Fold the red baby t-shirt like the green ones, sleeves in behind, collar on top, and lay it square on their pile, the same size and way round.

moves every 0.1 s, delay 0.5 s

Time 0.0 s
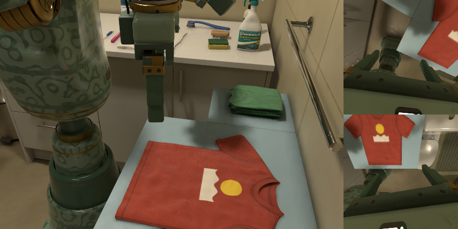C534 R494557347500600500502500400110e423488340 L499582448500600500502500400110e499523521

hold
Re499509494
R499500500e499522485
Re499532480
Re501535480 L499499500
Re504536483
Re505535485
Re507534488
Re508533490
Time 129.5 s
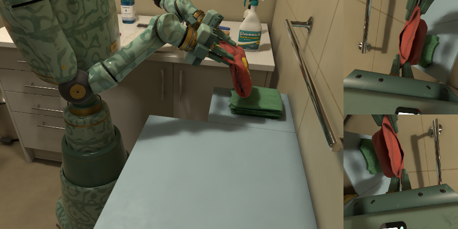C534 R544588456590544504544411489007e436594426 L551588480578543454457589511007e491569576

R519502499500500497500 L520502499499500497500
R520502498500500497500 L520503499499500497500
R521503498499500497500 L521503499499500497500
R523504498499500497500 L523503498500500497500
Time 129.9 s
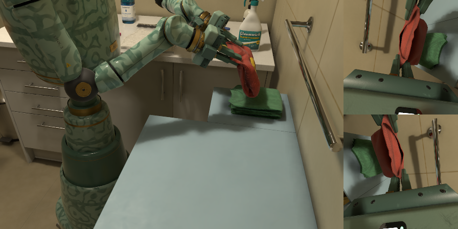C534 R551588456591541503541409490007e441592425 L557589481579540453459591510007e492568575

R524505497499500497500 L524505497500500497500
R523506497500500497500 L523506497499500497500
R521507497499500497500 L521507497499500497500
R516507498499500497500 L516507498499500497500
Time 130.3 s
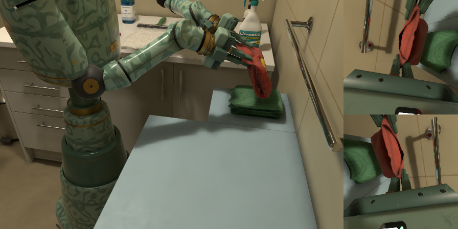C534 R560589456593537503537407490007e447589425 L566590480580537453463593509007e494567572

R510507498500500497500 L511507499499500497500
R504507499500500498500 L504507500
R500507499 L501507500
R499507500 L499507500
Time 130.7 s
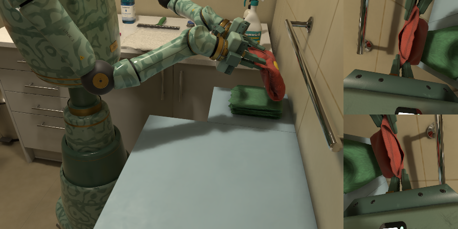C534 R570592455594533502533406491007e453586425 L576593479582533453467594508007e496567567

R499508500 L499507500
R499507500 L499506500
R498506500 L499506500
R498505500 L498505500e500500499
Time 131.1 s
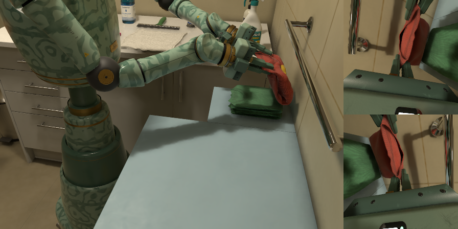C534 R574594454595530502530405492007e455585426 L580596478582530452470595507007e495568564

R499504500 L498504500
R499502500 L499502501
hold
hold
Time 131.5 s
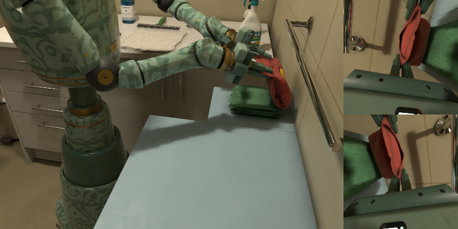C534 R574598454595530502530405492007e454585426 L580599478583530452470595507007e494570563

hold
hold
hold
hold
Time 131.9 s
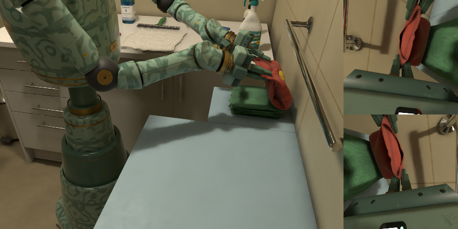C534 R574600454595530502530405492007e454586427 L580601479583530452470595507007e494570563

L499499500
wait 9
R498501501 L498500500
R496502501 L496502501
R494503501 L494503501
R494504501 L494503501
R493505501 L494504501
R493505502 L493505502
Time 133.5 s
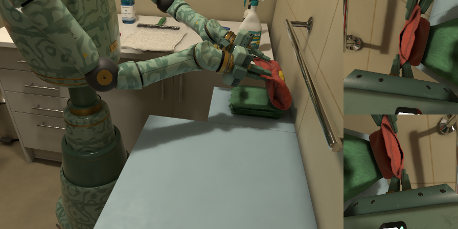C534 R573600454595530502530405492007e454586427 L580601479583530452470595507007e494570563

R492506502500500501500 L492506502
R491507502 L491507502500500501500
R490508501501499501500 L491508502
R490509501 L491509502501500501500
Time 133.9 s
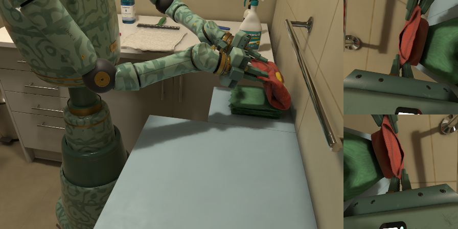C534 R571601455595530502530405492007e452587427 L577602479582530452470595507007e493571564

R490511502500500501500 L490511502501500501500
R491511502500500502500 L490512502501500502500
R491512502501500503500 L491513502
R491513502 L492513501500500502500
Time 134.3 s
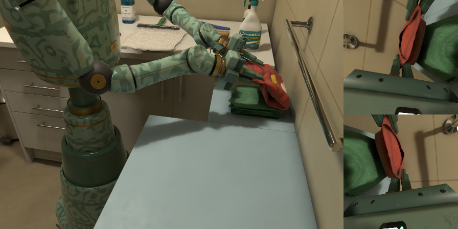C534 R568604455595531502531405492007e449588427 L574605480582531452469595507007e491573565

R492513501501500502500 L492513501500500503500
R493512501501500502500 L492512501501500503500
R494511501500500503500 L493511501501500502500
R494511501 L495510501501500502500
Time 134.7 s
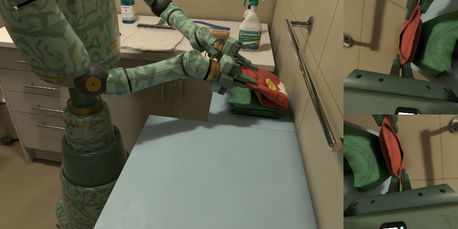C534 R564609456594533503533406492007e445590427 L570610481582533453467594509007e488575566

R495510501501500502500 L496509501501500502500
R496508501501500502500 L496509501500500502500
R497507501 L496507500500500502500
R497507501500500502500 L497506500
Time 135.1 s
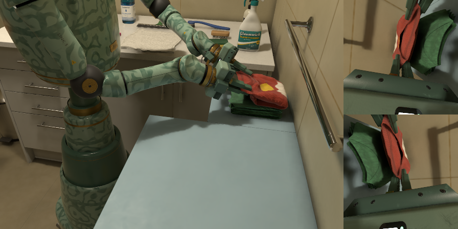C534 R561614457593536504536407491007e443591427 L567615481580536453464593509007e486577566

R497506500 L498505500501500501500
R498504500 L498505501
R499503500500500501500 L498503500500500501500
L499501500
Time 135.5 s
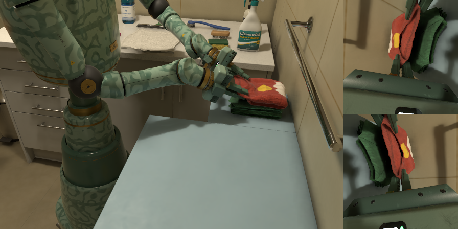C534 R559618457592539504539408490007e442592427 L565619481579539453461592510007e485578566

hold
hold
hold
R498499500501501500500 L499500500
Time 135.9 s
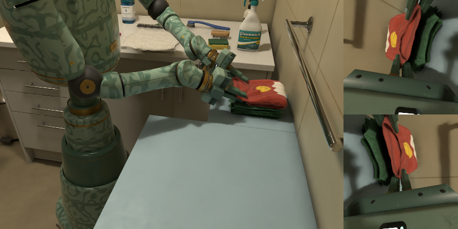C534 R558621457591540504541409490007e441592428 L564622482579540453460591510007e485579566

R497499499
R497500499500502500500 L498500499500501500500
R497500498500502500500 L498500499
R496500499500502500500 L498500499500501501500
L498500499500501501500
R498499500500501500500
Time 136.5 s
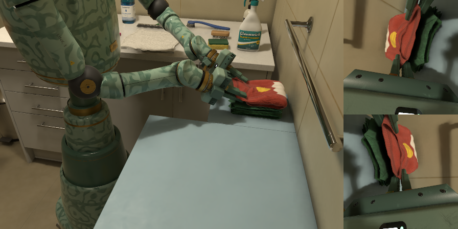C534 R558621457591541504541409489007e441592428 L564622481579540453459591510007e485579566

hold
hold
hold
hold
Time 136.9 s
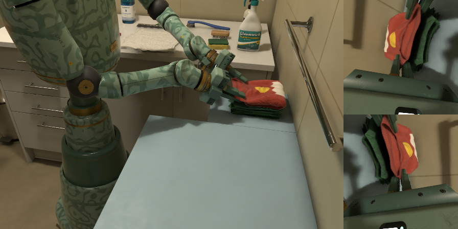C534 R557621457591541501541409488007e439593429 L563622481578541452459591511007e485578566

R500500500500500500515 L500499500500500500515
hold
hold
L499500500
hold
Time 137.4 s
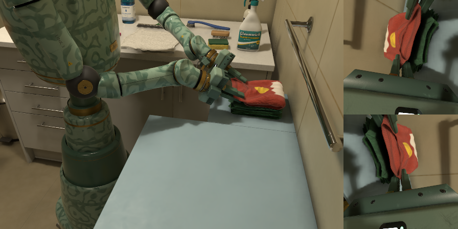C534 R556620457591541501540409488007e439593429 L563622481578541452459591511007e485578566

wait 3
R498500500 L499500501
R496500500 L497500502
R495499500 L496499502
R495499500 L495499503
R494500500 L495499503
R493500500 L494499504
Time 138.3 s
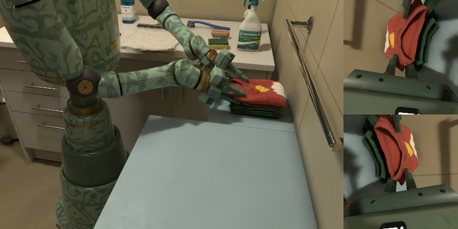C534 R556621457591541501540409488022e439593430 L563622481578541452459591511022e485578567

R491499500 L493499504
R490498500 L492499505
R489499500 L491499505
R488499500 L490499506
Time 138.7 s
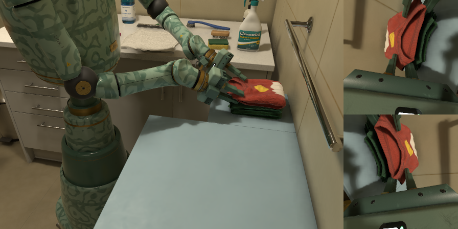C534 R555620457591541501540409488022e437594429 L562622482577541452459590511022e484578568

R487499500 L489498507e497499511
R486499500 L488498508
R486498500 L488498507
R486497500 L487498507
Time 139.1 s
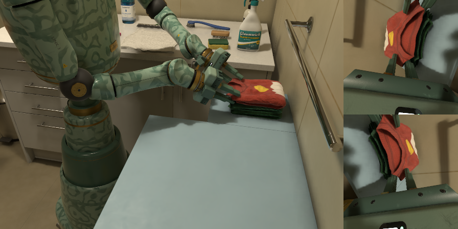C534 R551620457591541501541409488022e434594429 L559622484577541452459591511022e482579570

R485497500 L487497507
R485497500 L488497508
R486496499 L489496508
R487495499 L489496507
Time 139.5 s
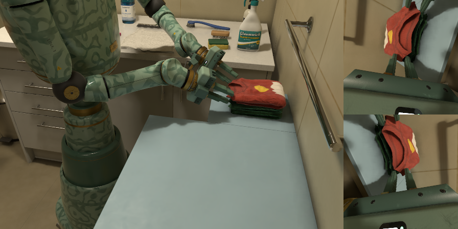C534 R546620457591541501541409488022e429596428 L555621487578541452459591511022e480579575

R488496500 L489496506
R489496500 L490496505
R491497500 L492497505
R492497500 L493497505
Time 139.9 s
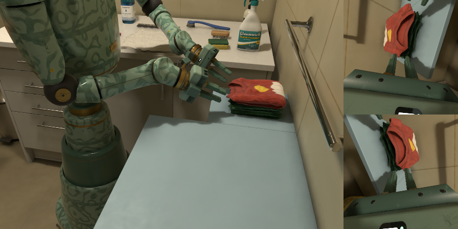C534 R539619457591541501541409488022e422597427 L549620490577541452459591511022e477579580

R493497500 L494497504
R493498500 L494498503
R496499500 L496499502
hold
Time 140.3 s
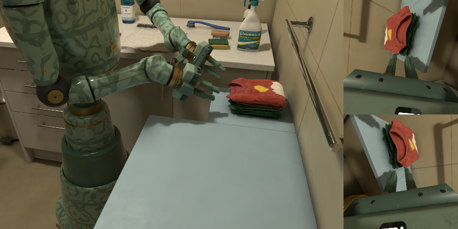C534 R535617456591541501541409488022e419598426 L545618492577541452459591511022e475578583

R500499500
hold
hold
R497497499500500500540 L498496500500500500540
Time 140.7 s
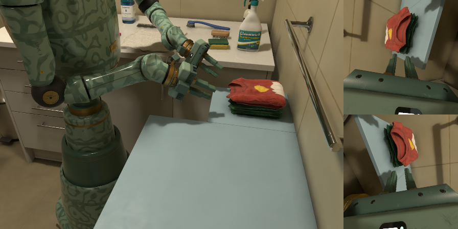C534 R532616456591541501541409488022e416598426 L542617494578541452459591511022e473578585

R495494499500500500540 L495494500500500500540
R492491498500500500540 L493491501501500500540
R491490498500500500540 L491490501500500500540
R489488498500500500537 L490488501500500500540
R488486497 L488486502
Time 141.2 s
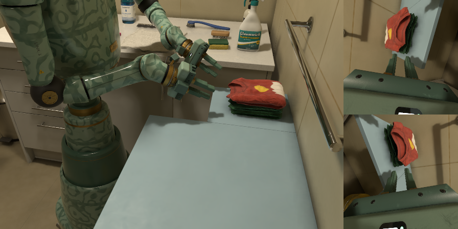C534 R531616456591541501541409488022e415598426 L542617494577541452459591511022e473578586

R486483497 L486483502
R484482497 L485482502
R484481497 L485482502
R484482496 L485482501
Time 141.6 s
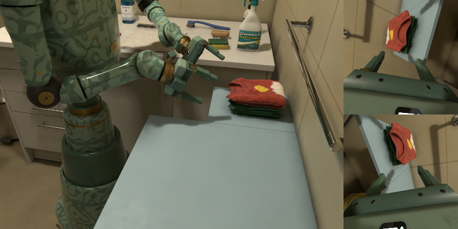C534 R529613456591541501541409488100e413598425 L539614495577541452459591511098e472577587

R486483496 L486483501e499495506
R487485497 L487485501
R489486498 L489487501
R490489498 L491489501
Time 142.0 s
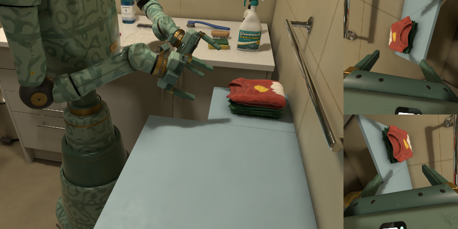C534 R522605454591541501541409488110e407598423 L533606495577541452459590511109e470576591

R492491498 L493491501
R494493498 L494493501
R497496499 L496496500
L499498500
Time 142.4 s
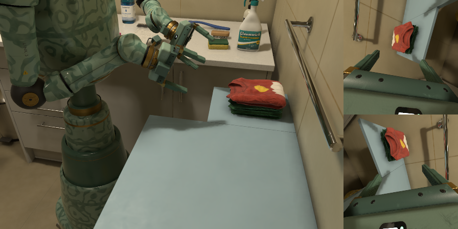C534 R517599453591541501541409488110e404597423 L528600496577541452459590511109e470574593

R500499500
hold
hold
hold
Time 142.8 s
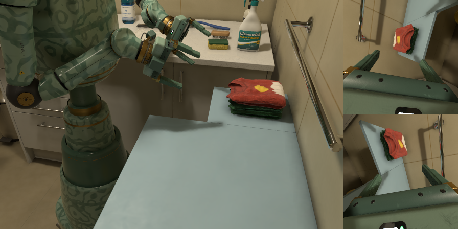C534 R513595452591541501541409488110e401597422 L525596496577541452459590511109e469574594

hold
hold
hold
hold
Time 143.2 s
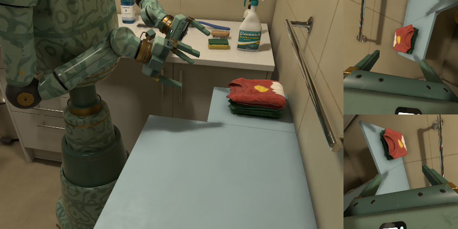C534 R513595452591541501541409488110e401597422 L525596496577541452459590511109e469574594

hold
hold
hold
hold
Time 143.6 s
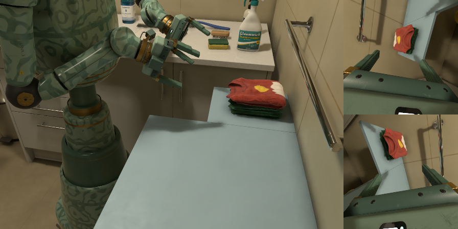C534 R513595452591541501541409488110e401597422 L525596496578541452459590511109e469574594

hold
hold
hold
hold
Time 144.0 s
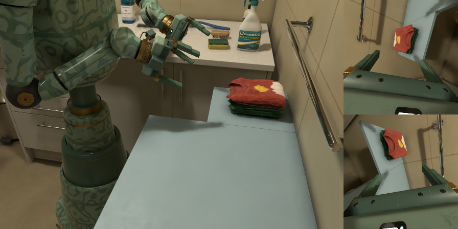C534 R513595452591541501541409488110e401597422 L525596496578541452459590511109e469574594

done
